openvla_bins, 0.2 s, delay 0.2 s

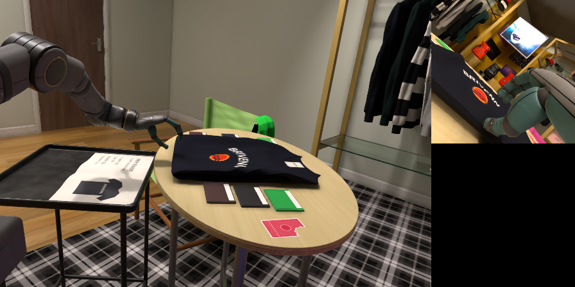R -128 -8 915, 57 76 30, 81 -57 -12, 38, tips 13 14 104, 18 65 105, 3 65 105. Camera 1145, 8 -95 -31

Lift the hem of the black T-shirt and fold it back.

128 128 128 128 128 128 120 128 128 128 128 128 128 128 128 128
